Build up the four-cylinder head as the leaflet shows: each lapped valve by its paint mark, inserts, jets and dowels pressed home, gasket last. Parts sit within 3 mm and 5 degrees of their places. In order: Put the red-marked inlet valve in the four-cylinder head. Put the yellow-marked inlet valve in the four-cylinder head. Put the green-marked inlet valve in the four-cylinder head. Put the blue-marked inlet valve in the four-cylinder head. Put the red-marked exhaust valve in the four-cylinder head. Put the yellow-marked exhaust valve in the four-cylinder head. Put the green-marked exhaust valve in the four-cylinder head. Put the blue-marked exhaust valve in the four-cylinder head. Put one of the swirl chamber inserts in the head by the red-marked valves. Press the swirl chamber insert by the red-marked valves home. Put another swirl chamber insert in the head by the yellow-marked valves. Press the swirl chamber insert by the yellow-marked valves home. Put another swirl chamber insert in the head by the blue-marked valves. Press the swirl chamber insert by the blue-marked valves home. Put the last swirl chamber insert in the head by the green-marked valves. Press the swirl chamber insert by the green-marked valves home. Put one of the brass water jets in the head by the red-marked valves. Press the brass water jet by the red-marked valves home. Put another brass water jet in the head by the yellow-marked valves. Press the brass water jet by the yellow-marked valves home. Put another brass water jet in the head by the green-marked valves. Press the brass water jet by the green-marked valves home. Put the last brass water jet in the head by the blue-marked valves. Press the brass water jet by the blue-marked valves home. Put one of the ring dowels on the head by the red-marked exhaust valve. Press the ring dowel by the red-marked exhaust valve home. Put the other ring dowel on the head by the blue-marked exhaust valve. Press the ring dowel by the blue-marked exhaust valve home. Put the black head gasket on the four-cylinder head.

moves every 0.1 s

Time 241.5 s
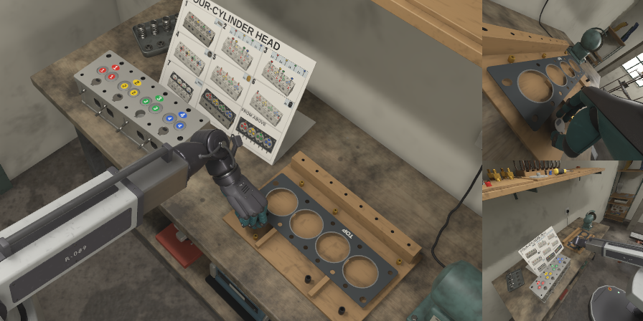C554 R504815431494599491581500442024t515528622i524566623m506567623r492532578l482532570e466759431

Ri500494499m500496500
Rt500499500i500499500m500496500
Rm500495500
Rm500498500
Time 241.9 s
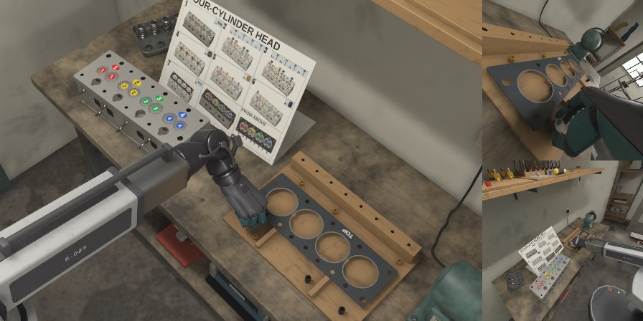C554 R504815431494599491581500442021t515527622i524564623m506563623r492532578l482532570e466759431

Rt500508498i499496499m500499499r500499499l500500499
Rt501514496i499494499m500497498r500499496l501499496
Rt500510498i499496500m500498499
Rt501509498i499495499m500496499r500499496l502499496
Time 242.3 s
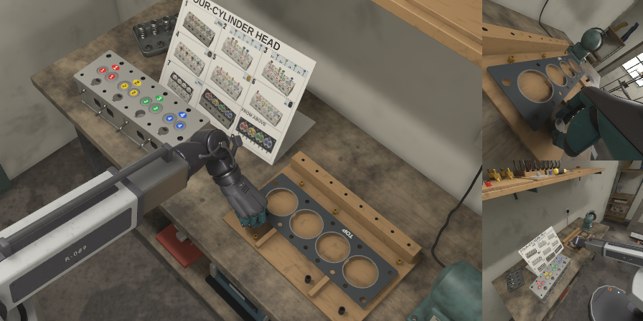C554 R504815431494599491581500442019t515530622i524564623m506563623r492531575l482532567e466759431

Rt501510497i499494499m500495498r500499496l502500496
Rt501511497i499493499m500494498r500499496l501500496
Rt501512496r500499496l501499496
Rr500499496l500499496
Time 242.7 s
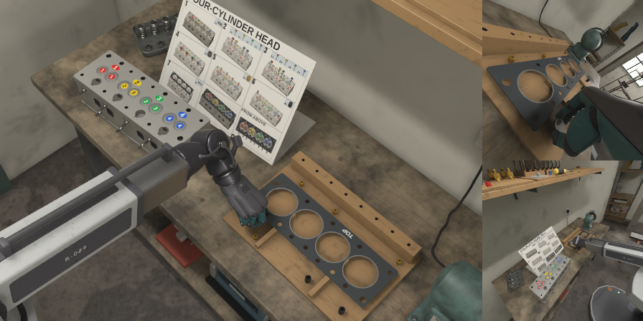C554 R504815431494599491581500442018t515530622i523563623m506563623r492530571l483531562e466759431

R500495500t501513496r500499496l501500496
R499487501500499501500r500499496
R494477506r500499496l500500498
R486469514500498500500m500494497r500500496
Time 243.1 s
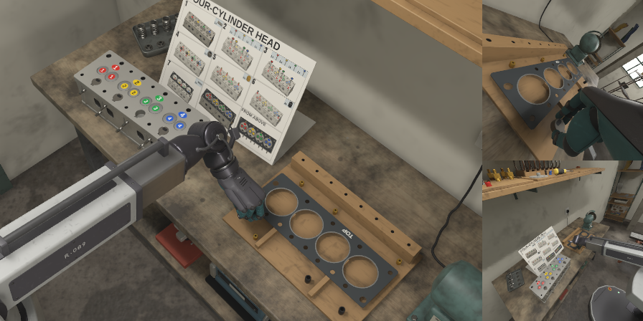C554 R502808433494599491582500443018t515530622i523563623m506563623r492528567l483531558e465754431

R477467522500496500500t502515495i499493498m500493497l500500499
R471468528500496500500t502516495i499492498r500500497
R467473531500496500500r500500497
R465477533500495501500
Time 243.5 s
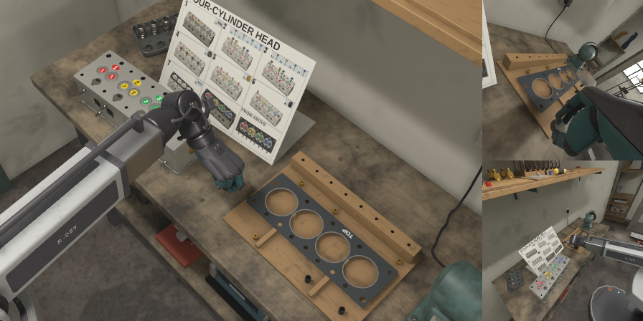C554 R491796444495599491585499447018t515530622i524563623m506563623r492528565l483531556e453743439

R463481535500495501500
R463483536500495501500
R462487536500495501500
R462489537501495501500
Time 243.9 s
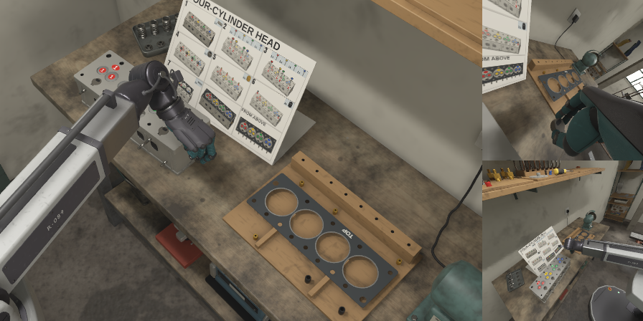C554 R472788461496599490589499455018t515530622i524563623m506563623r492528564l483531556e439737451

R461491537501495501500
R461493537500495501500
R461494538500496500500
R461496538501496500500
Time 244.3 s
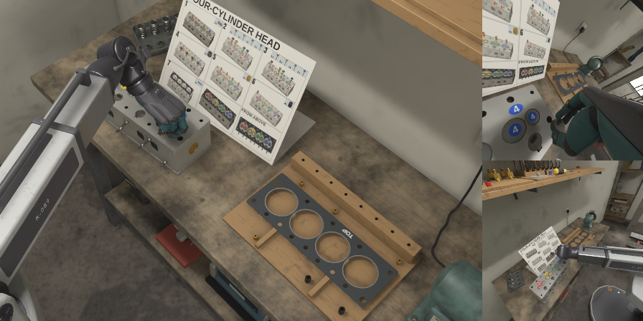C554 R455785477497599490592499461018t515530622i524563623m506563623r492528564l483531556e424734464

R461498537501495501500
R462501537500495501500
R466503533500496501500
R472505527
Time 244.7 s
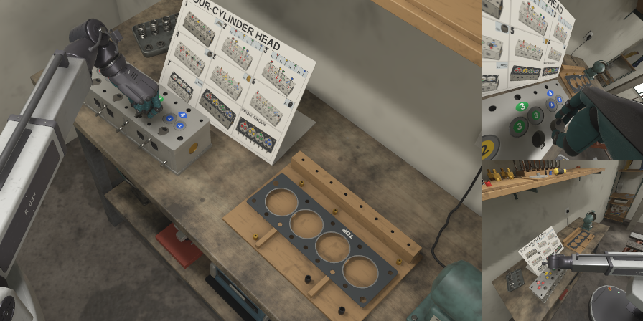C554 R439786492497599489594499467018t515530622i524563623m506563623r492528564l483531556e410734477

R482506518501498501500
R492506509
R498504503
R500502501
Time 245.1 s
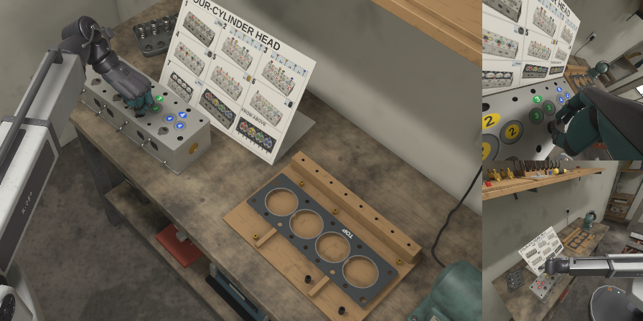C554 R435788496497599490595500468018t515530622i524563623m506563623r492528564l483531556e406736481

hold
hold
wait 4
R502502498500501500500
R503504498
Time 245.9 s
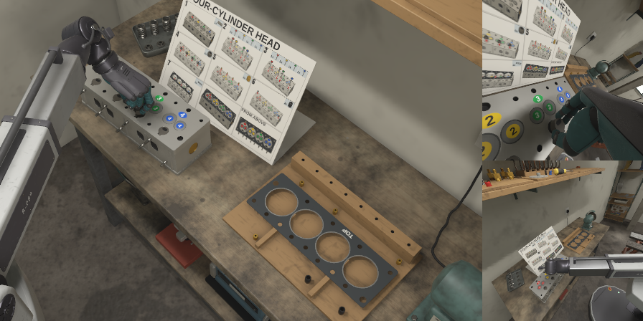C554 R435788496497599490595500467018t515530622i524563623m506563623r492528564l483531556e406736481

R503505499500501500500
R502504499
R501503499
R501502500
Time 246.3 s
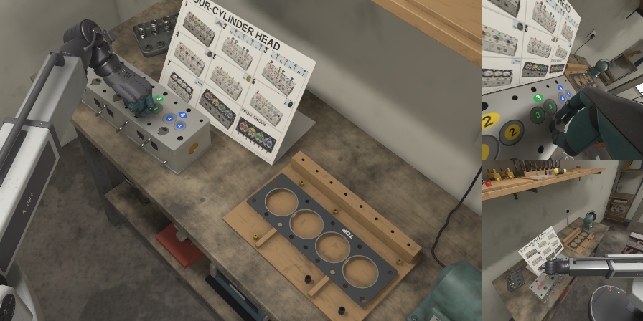C554 R436790495497599490594500467018t515530622i524563623m506563622r492528564l483531556e406738481

R501502500
hold
R502501499
hold
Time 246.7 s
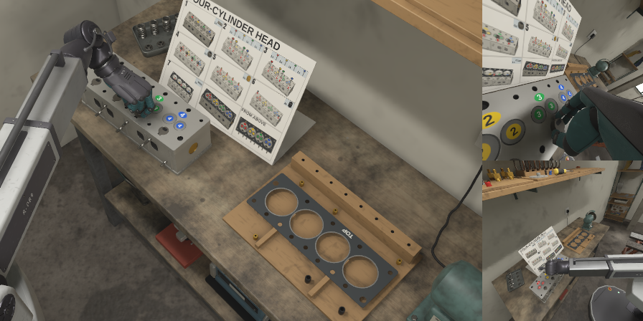C554 R436791495497599490594500467018t515530622i524563623m506562622r492528564l483531556e406739481

Rt503516494m499493497
hold
Rt502512496i499494499m500495498
Rt500504499i500498500m500498500r500500499
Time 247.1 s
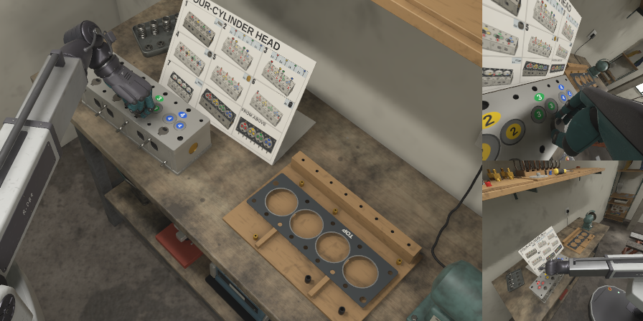C554 R436791495497599490594500467018t516530622i524564623m506562622r492528564l483531556e406739481

Rt499500500i500500499m501501500r499500500
Rt499499500i500501500r499500500
Rm500501500r500500499
Rt499500500i500502500m500502500r501500500
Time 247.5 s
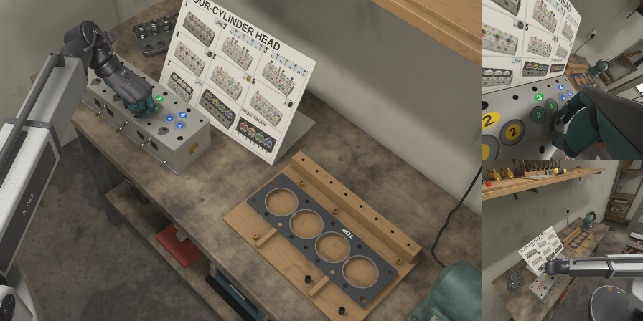C554 R436791495497599490594500467021t516528622i524564623m507564623r492528565l483531556e406739481

Rt500498500i500503500m500504500
Rt500494500i500506500m500507500r500500503l500499503
Rt500495500i500505500r499500503l499500505
Rt500497499m500504500r499502509l499501510
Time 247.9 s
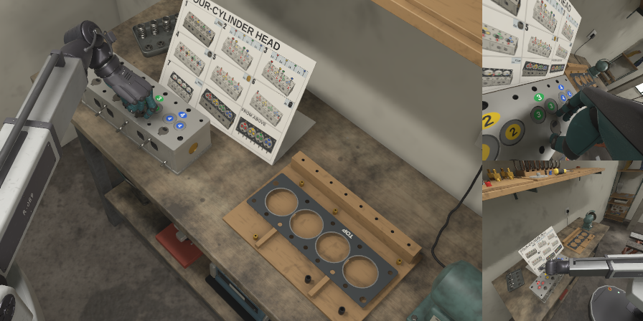C554 R436791495497599490594500467032t515523622i524570624m506570623r492528568l482530560e406739481

Rt499500500i500502499l499501507
Rt500501500r499501504l500501504
Rr499501503l500501502
Rr500501503l501501504
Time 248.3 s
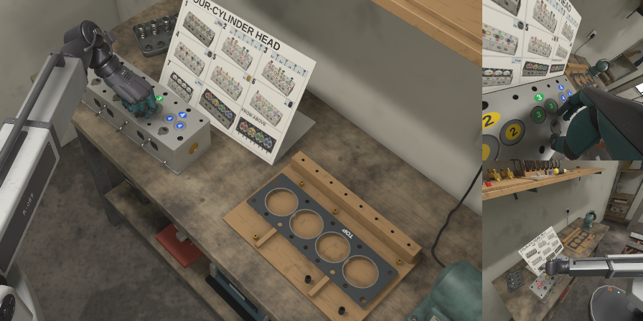C554 R436791495497599490594500467033t515524622i524571623m506571623r491530575l482532566e406739481

Rr500501503
Rr500501502l500501504
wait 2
R504498499499500499500l500500501
R506496499498500497500
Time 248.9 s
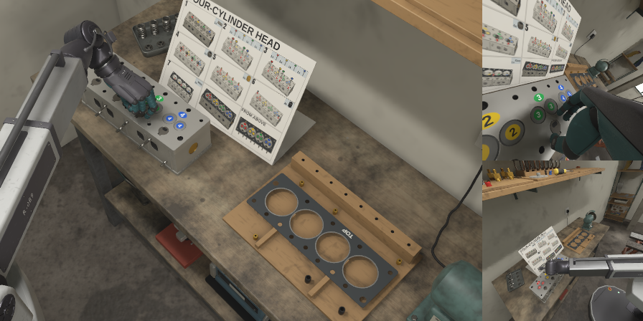C554 R436791495497599490594500467033t515524622i524572623m506571623r491532578l482532570e406739481

R508497499498500495500
R509499499498500494500
R507501498499500496500
R504502499
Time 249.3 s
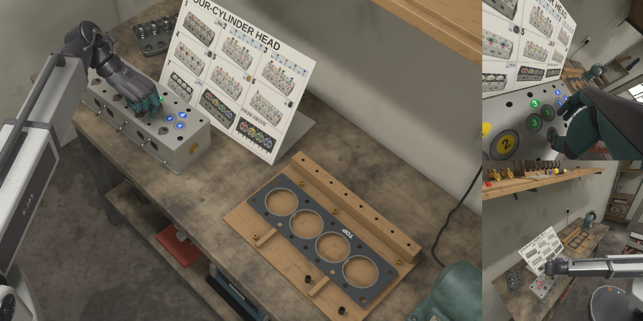C554 R439790495504599487594492467033t515524622i524572623m506571623r491532578l482532570e406740482

R502502499
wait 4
Rt500499500
hold
R501501499
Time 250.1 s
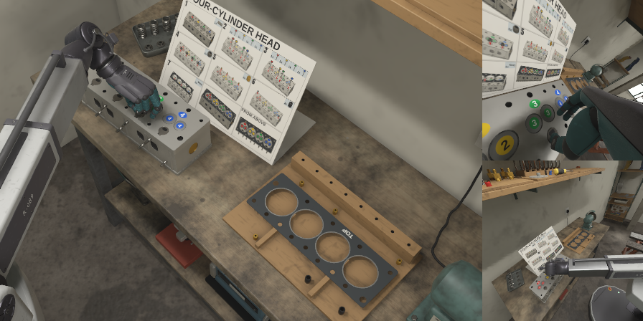C554 R439790495504599487594492467033t515524622i524572623m506571623r491532578l482532570e406740482

hold
R501501498t499499500
hold
R501501499
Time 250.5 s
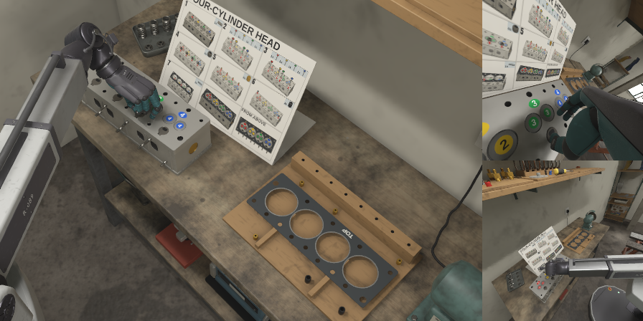C554 R439790494504599487594492467033t516524622i524572623m506571623r491532578l482532570e406740481

R499499500500500501500
R497498501501500503500t499499501
R495499502502500505500
R494500502502500506500t500501500
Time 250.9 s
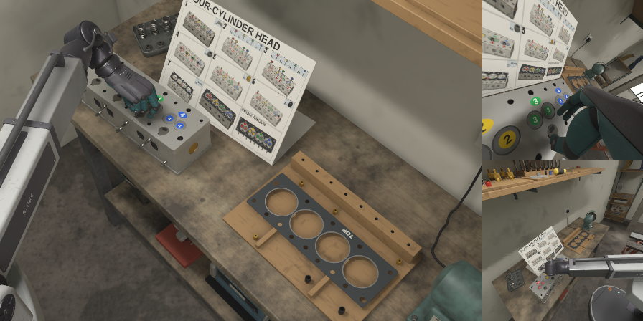C554 R437790495501599489594496467034t515522622i524572623m506571623r491532578l482532570e406739481

R496501501501500504500
R499502500501500502500
R500502500
hold
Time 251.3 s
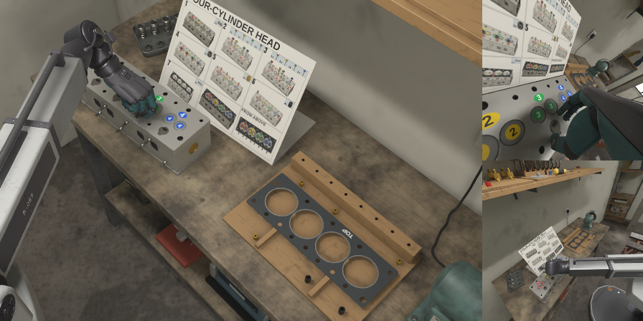C554 R436791495497599490594500467033t515524622i524572623m506571623r491532578l482532570e406739481

hold
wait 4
R505498499499500499500
R509496497499500497500
R513496496498500495500
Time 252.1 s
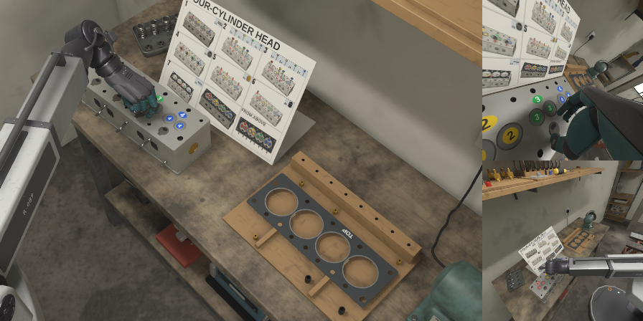C554 R437790495498599489594498466033t515524622i524572623m506571623r491532578l482532570e407738481

R515498495498500494500
R511500497498500496500
R505502499
R502505500
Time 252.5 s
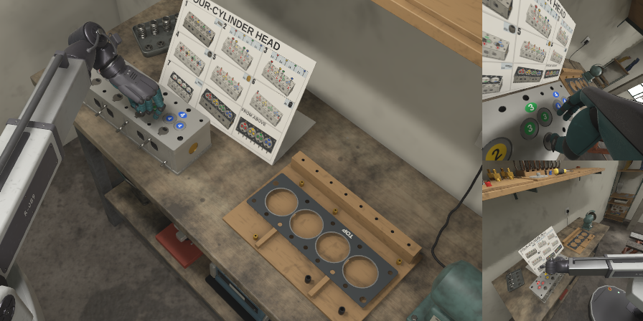C554 R441790494504599487594492467033t515524622i524572623m506571623r491532578l482532570e408740481

R501507499
R501508499
R502510499
R502511499t500498501
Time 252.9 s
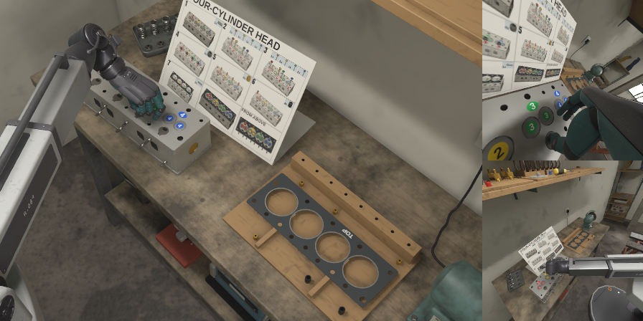C554 R441791494504599487594492467032t514525621i524572623m506571623r491532578l482532570e408741481

Rt501498502
hold
hold
R502505499t501499502
R502499499t501501501i499499500m500498500
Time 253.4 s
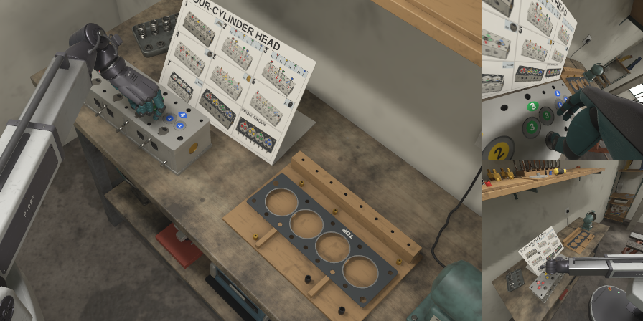C554 R441791494503599487594493467032t514525621i524572623m506571623r491532578l482532570e408741481

R502494498t502507499i499496500m500495499r500499496l501499497
R501490498t502515496i499492499m499492498l502499496
R500492499500500499500t500498500i500501500m500502500r500500501l500500501
Rt499493502r500500502
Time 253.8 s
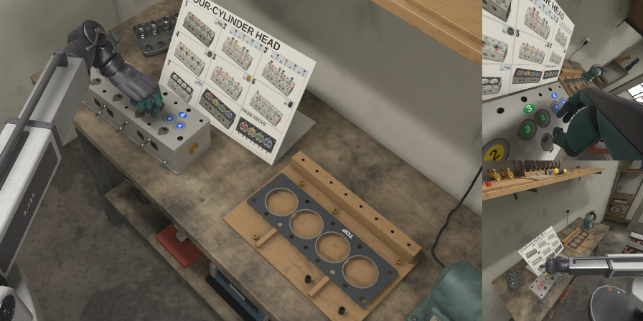C554 R441788493504599487594491467022t515531620i523568622m506568622r491531577l482531568e408738481

Rl500501502
Rm500502501l500501502
hold
Rt501496501i500505501m500497499
Rt500486502i497516500m499488495
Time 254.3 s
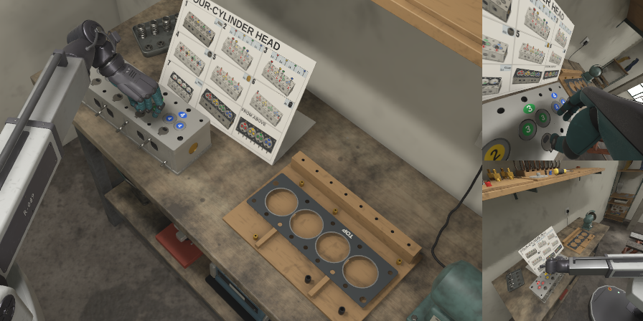C554 R441788494505599487594491467034t515523623i523574623m506570622r491531578l482532571e408738481

Rt500478501i495525498m499474481
Rt500471499i496526495m500471470
Ri495518495m501479472
Rt500487498i496508497m501491485
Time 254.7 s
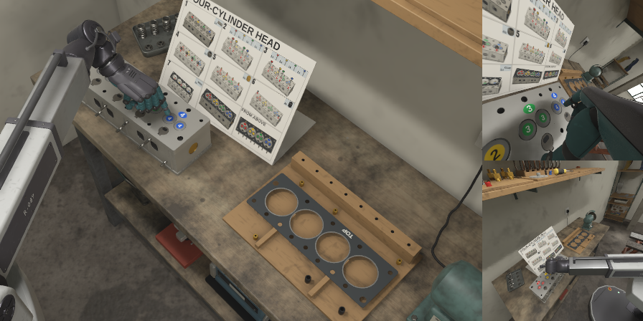C554 R441788494505599487594491467062t515493623i517602619m506539592r491531578l482532571e408738481

Rt500495499m500496493
Rm500498496
R503499498t500501500i500499501
R509496493500497500500t500505500i500496502
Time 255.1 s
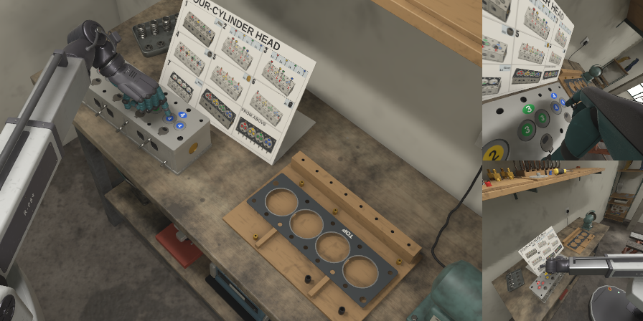C554 R442788493505599487594491467063t515491622i516602619m506536587r491531578l482532571e408738481

R516494487501494500500t500509500i500493502
R528497478501491501500t500511500i500491503
R538501471501488501500t500510498i499491501
R544504468502486501500t500511492i499492497
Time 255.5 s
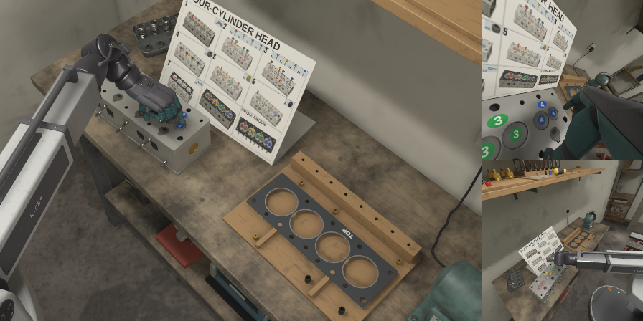C554 R455787483505599489598493482045t515504621i515592621m506536587r491531578l481532571e416737468

R546507468502484500500t500511487i500491492
R547509467502483500500t501509487i501491487
R546510467502483501500t501509491i501490487
R546511466502482501500t501509494i501490491
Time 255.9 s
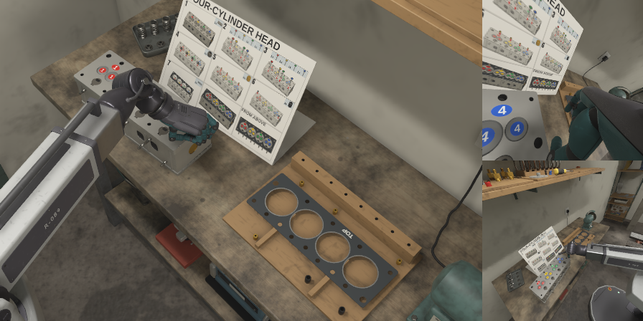C554 R474791470505600493600495507026t516517607i516579608m506536587r491531578l481532571e431739447

R545512465502482501500t501510496i501490496
R543513464502482501500t501510498i501490499
R542513462501481501500t501510499i501490499
R539515460501482501500t501503500i501495500
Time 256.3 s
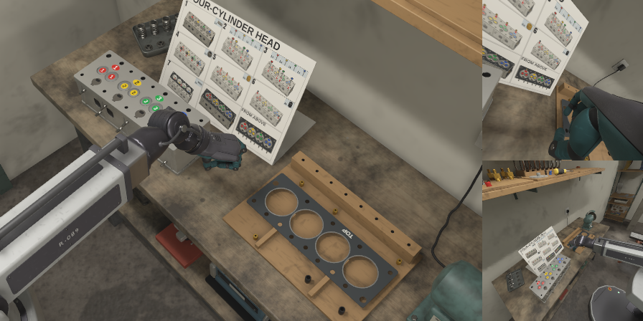C554 R492796454504600496594498534008t517529604i517568605m506536587r491531578l481532571e447743427

R536516458502482501500i501496500
R533517455501483501500t500499500
R529518453501483501500t500501500
R523519452501484501500i500499499
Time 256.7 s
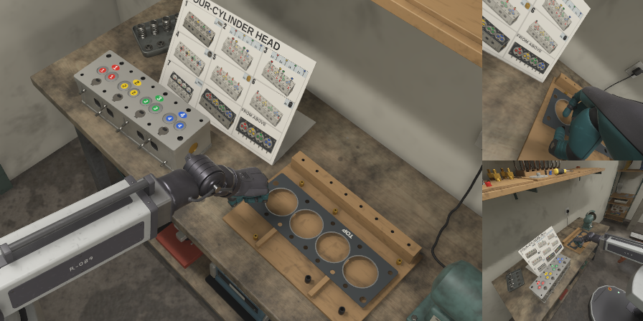C554 R504804435502600499582499557007t518529604i518565605m506536587r491531578l481532571e461749405

R518520452500485501500t500502499i500496498m500500499r500500499l501500499
R511519459500488501500t500501500i500499500m500501500l501500500
R506517469500491501500t500501499i500499499
R503513482499495501500t500501500i500501500m500500501
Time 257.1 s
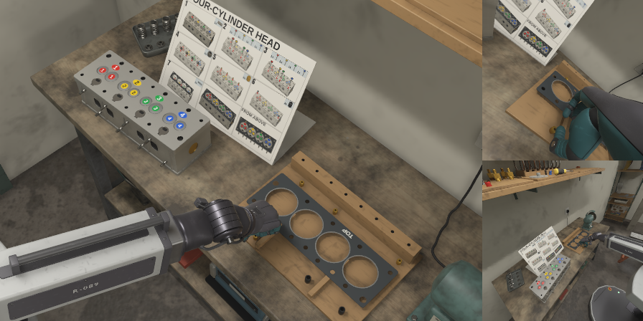C554 R508812420501600501572499569005t518530604i518564604m506537587r491531578l482532570e468755387

R501508492499497501500
R500504498
hold
R501500500
hold
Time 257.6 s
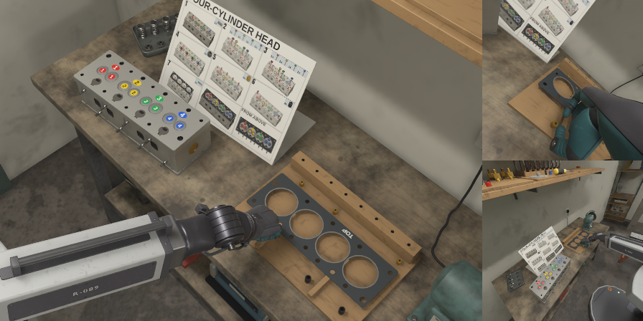C554 R508813418500600500571500570004t518531604i518564604m506536587r491531578l482532570e469756386

hold
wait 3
R500508502
R500514503
R500514503
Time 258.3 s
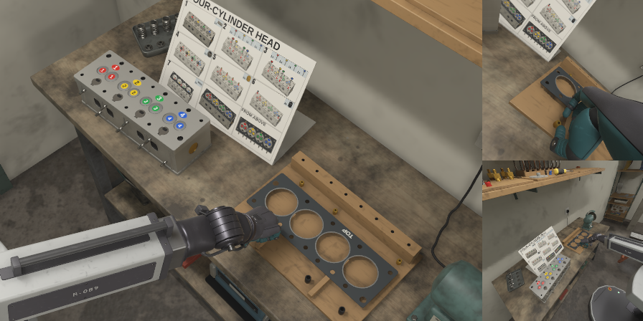C554 R508816419500600500571500570004t518531604i518564604m506536587r491531578l482532570e469759386

R501508501
R501504500
hold
hold
Rt500502500i500499500
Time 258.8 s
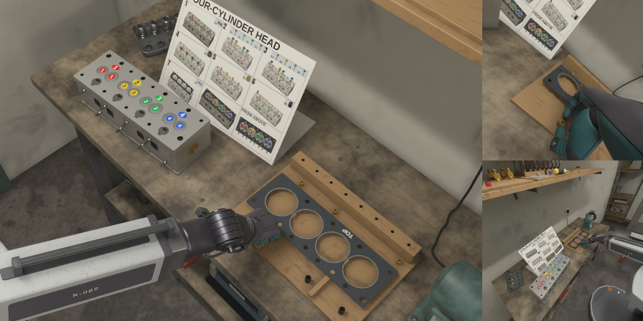C554 R508818419500600500571500570004t518531604i518564604m506536587r491531578l482532570e469761387

Rt500505500i500496500
hold
Ri501496499
Rt500502500i501495499
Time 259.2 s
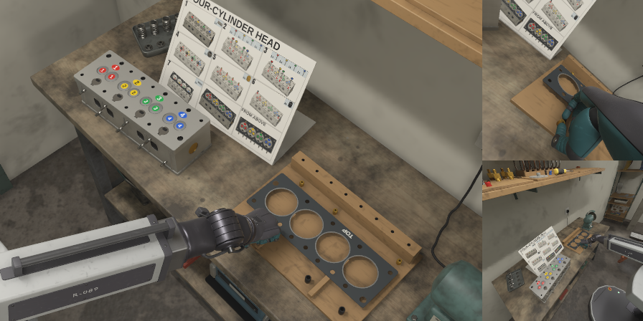C554 R508818419500600500571500570000t518536604i519560604m506536587r491531578l482532570e469761387

Rt500502500
Rt500502500i500496499
Rt500500499i500499500
Rt500501498i500498498m500500498r500499498l501500499
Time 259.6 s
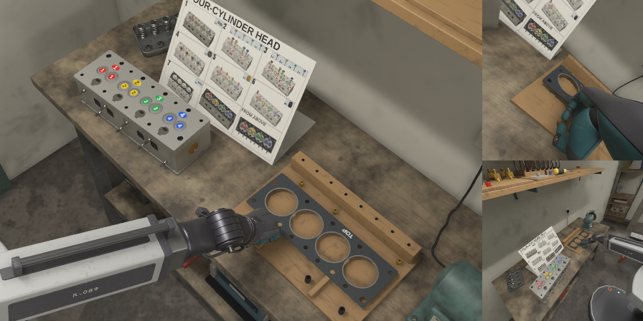C554 R508818419500600500571500570000t518537604i519557604m506536587r491531578l482532570e469760387

Rm500498496r500499496l501499496
Rt500503498i500497498m500498496
Rt500503499m500498496r500499496l501499496
Rm501498496r500499496l501500496
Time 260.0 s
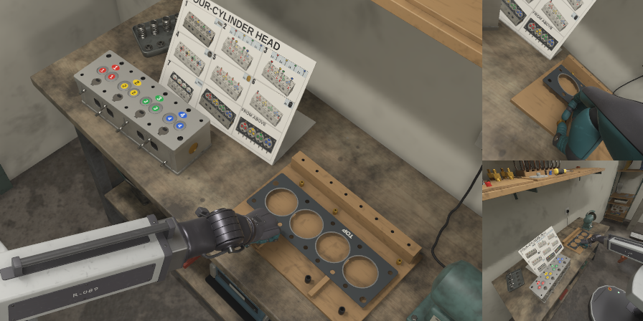C554 R508818419500600500571500570000t518537604i519557603m506534582r492530574l482531565e469761387

Rt500502499m501499496r500499496
Ri500497499r500499496
R500499500m500500498r500500497
R500492501l501500501
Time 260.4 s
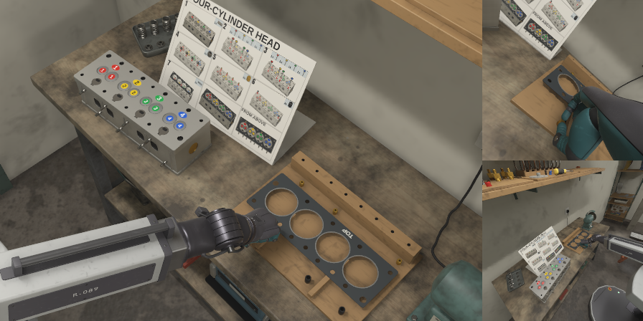C554 R508818420500600500571500570000t518537604i519557604m507533579r492529570l483531562e469760387

R500483505
R498475517
R496471529
R492472538
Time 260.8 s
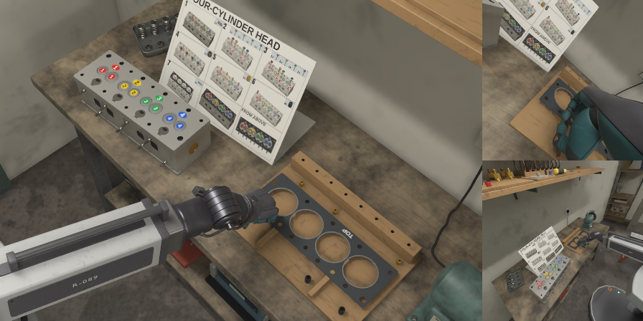C554 R506807428500600499571500570000t518537604i519557604m507533579r492529570l483531563e468753392

R488475544
R484479546
R480481547
R478482546t500502498
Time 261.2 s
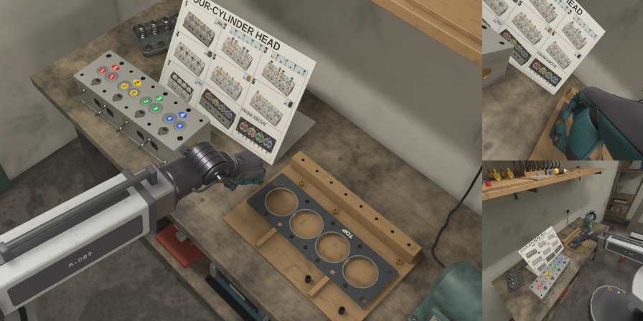C554 R498798448500600499571500570000t518537604i519557604m507533579r492529570l483531563e463745408

R476484545m500500499
R474486544t500503497m500500498r500500498l501500500
R472489543r500500497l501500499
R470490543t500503498i501496498m500500498
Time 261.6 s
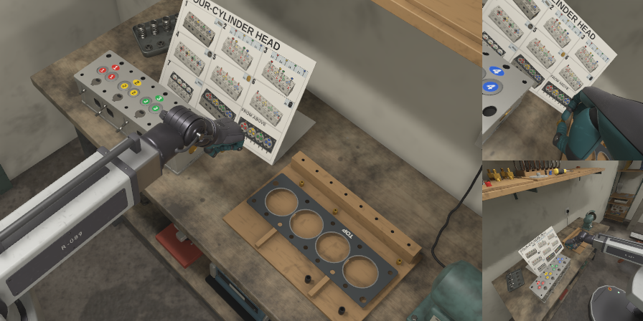C554 R486792467501600499571500570000t518537604i519557604m507533577r492529569l483531562e454740425

R470490542
R468492541
R467493540
R465494539
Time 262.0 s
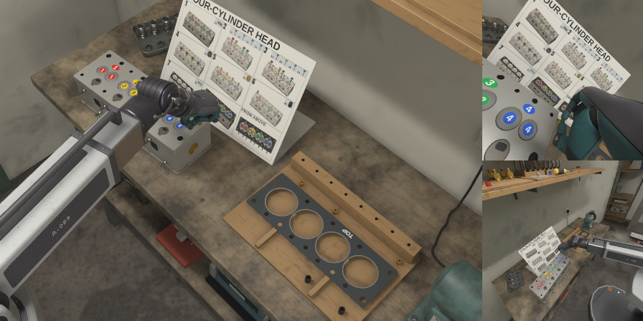C554 R474789483501600499571500570000t517537604i519557604m507533576r492529569l483531561e443737440

R465495539501500501500
R464496538
R464497537
R463498537
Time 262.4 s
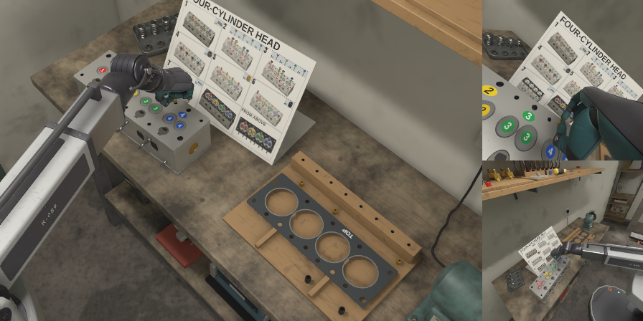C554 R456787502500600499571500570000t517537604i519557604m507533576r492529569l483531561e431735455

R462499538
R463500537
R463500537
R463501536
